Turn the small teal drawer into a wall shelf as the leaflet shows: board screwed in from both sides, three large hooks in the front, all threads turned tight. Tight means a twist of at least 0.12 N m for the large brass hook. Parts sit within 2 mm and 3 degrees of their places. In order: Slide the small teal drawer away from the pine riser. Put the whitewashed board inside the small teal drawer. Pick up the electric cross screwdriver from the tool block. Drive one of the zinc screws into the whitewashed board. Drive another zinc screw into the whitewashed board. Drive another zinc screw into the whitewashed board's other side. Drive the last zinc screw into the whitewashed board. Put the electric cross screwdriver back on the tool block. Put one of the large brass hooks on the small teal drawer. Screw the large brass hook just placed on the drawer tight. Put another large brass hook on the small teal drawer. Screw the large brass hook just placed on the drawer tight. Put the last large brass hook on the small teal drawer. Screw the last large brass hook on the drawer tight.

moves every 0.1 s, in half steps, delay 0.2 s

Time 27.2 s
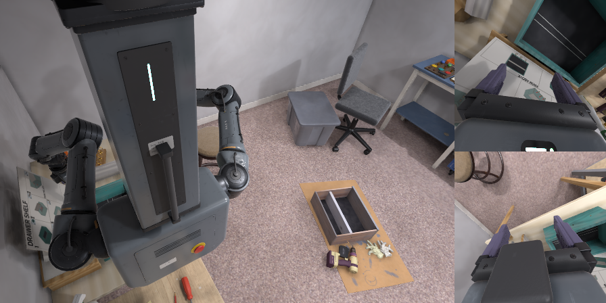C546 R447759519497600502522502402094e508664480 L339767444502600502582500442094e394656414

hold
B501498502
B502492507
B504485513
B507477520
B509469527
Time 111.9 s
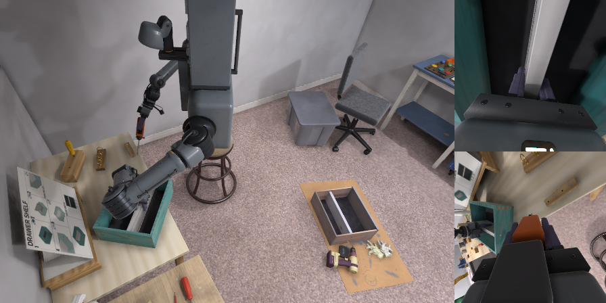C546 R388785564462571440484558580046e462694646 L407819451501600500401501513024e418709390

R574590463437506492500e448604460
R570590456441502491500e454632443
R564586447443498492500
R558582438447498491500
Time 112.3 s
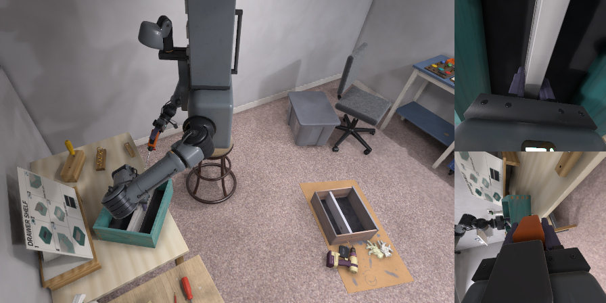C546 R404804557459536416493590542046e458709641 L407819451501600500401501513024e418709390

R541562438461498492500
R524538443478498495500
R505516460489500496500
R500506473496500499500
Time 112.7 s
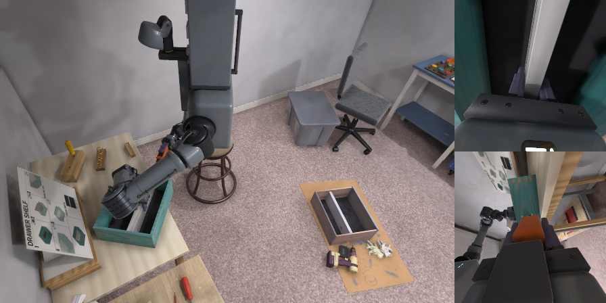C546 R417821543462503408499600504046e460745621 L407819451501600500401501513024e418709390

R499502488
hold
hold
R500498500
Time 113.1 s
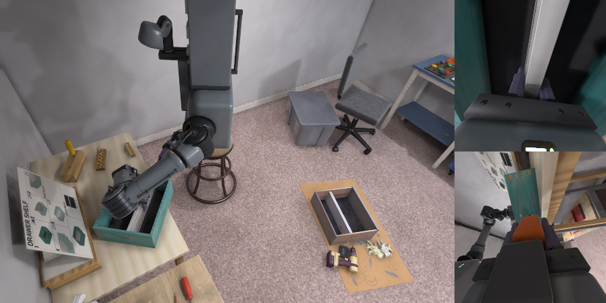C546 R417823538462501407500600501046e460747618 L407819451501600500401501513024e418709390

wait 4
R502498498
R501498496
R501498494
hold
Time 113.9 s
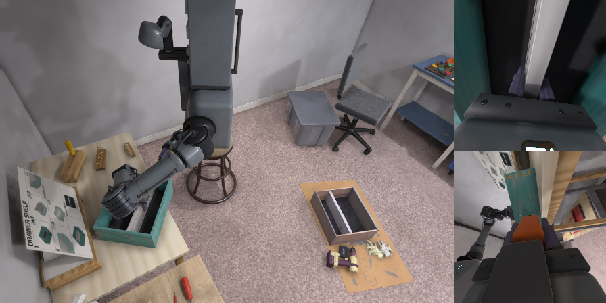C546 R417823538462501407500600501046e460747618 L407819451501600500401501513024e418709390

R499498496498500498500
R500498498
hold
hold
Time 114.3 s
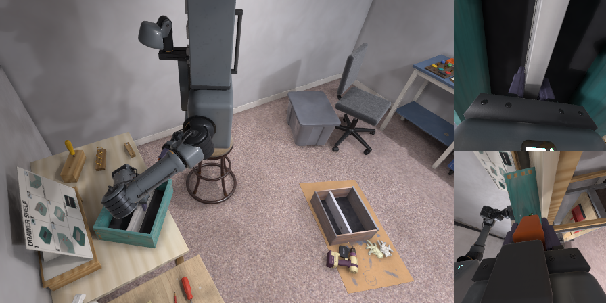C546 R417823537462500408500600500046e460747618 L407819451501600499401501513024e418709390

hold
R500498500500500502500
hold
R500500498
R501500496
R501498494
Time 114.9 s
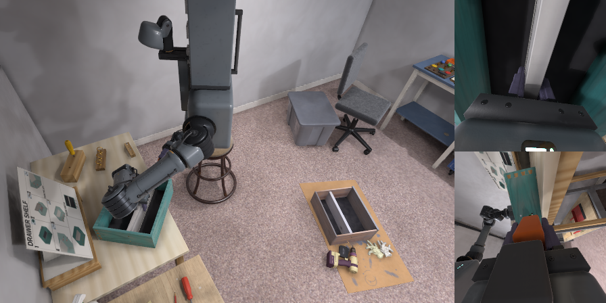C546 R417823537462500408499600501046e460747618 L407819451501600499401501513024e418709390

R499498494
R499498494
R501500494
R501500494
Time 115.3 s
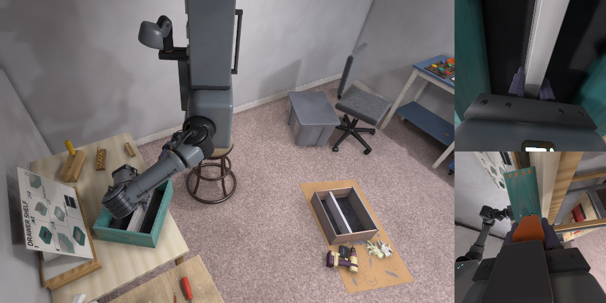C546 R417823536462500408499600501046e459747618 L407819451501600499401501513024e418709390

R499498496
hold
hold
hold
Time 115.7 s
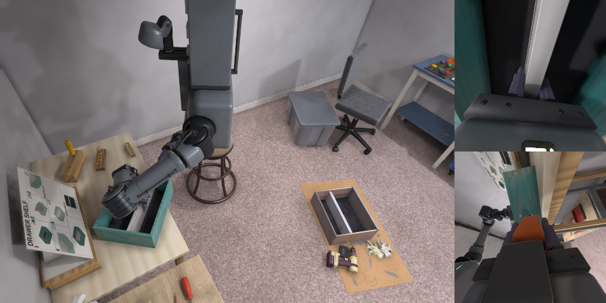C546 R417823535462500407499600501046e459747617 L407819451500600499401501513024e418709390

R500498498
R499498494
R498500490
R499500488
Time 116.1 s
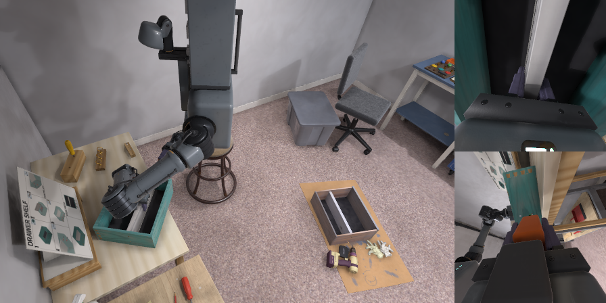C546 R417823534462500408499600501046e459747617 L407819451500600499401501513024e418709390

R499498488
R498498484
R498498480e487506489
R496498474e487506487
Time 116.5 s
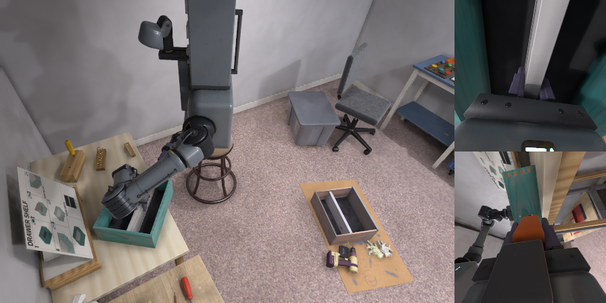C546 R416823533462501408499600501046e459748617 L407819451500600499401501513024e418709390

R496498472e490504492
R496498472 L499500506
R497498470
hold
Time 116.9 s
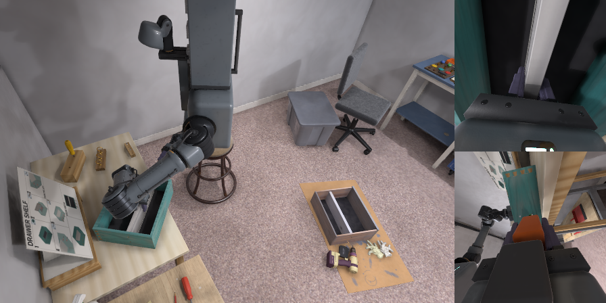C546 R416823532462500408499600501046e458748616 L407819450500600499401501513024e418709389

R496498472
hold
R496498472
hold
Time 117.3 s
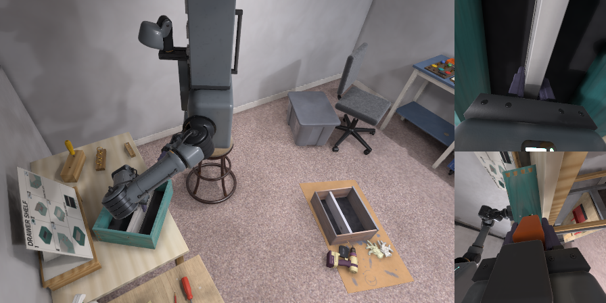C546 R416823531462500408499600500046e458749615 L407819449500600499401501513024e418709389

hold
hold
R496498474
hold
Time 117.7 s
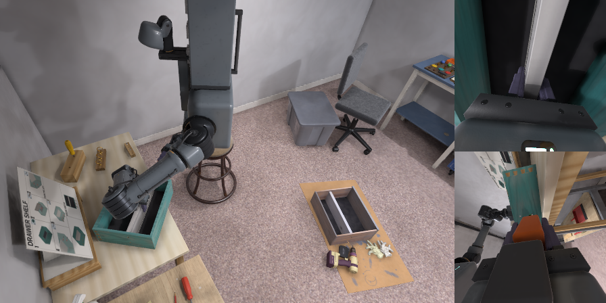C546 R416823531462500407499600500046e457749615 L407819449500600499401501513024e418709389

R496498474500500498500
hold
hold
hold
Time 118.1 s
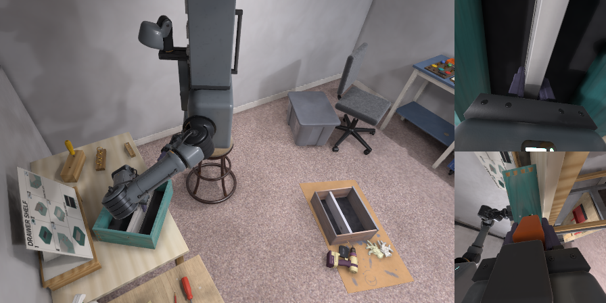C546 R416823530462500407498600500046e457749615 L407819449500600499401500513024e418709389

R497498476
hold
R497498476
hold
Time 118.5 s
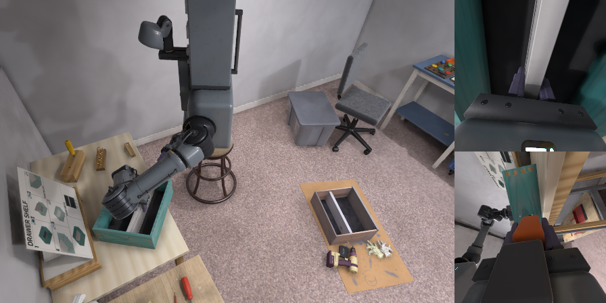C546 R416823530462500407498600500046e457749615 L407819449500600499401500513024e419709389

R497498476
hold
hold
R497498476
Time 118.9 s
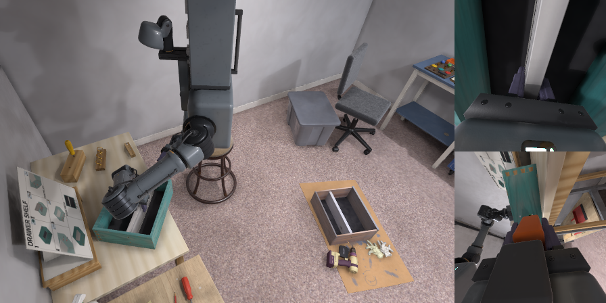C546 R416823530462500407498600500046e457749615 L407819449500600499401500513024e419709389

hold
hold
R497498476
hold
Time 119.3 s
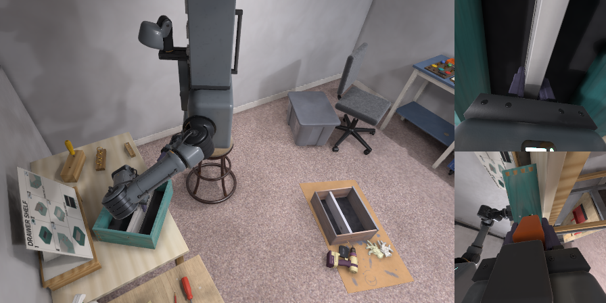C546 R416823530462500407498600500046e457749615 L407819449500600499401500513024e419709389

hold
R497498476
hold
hold
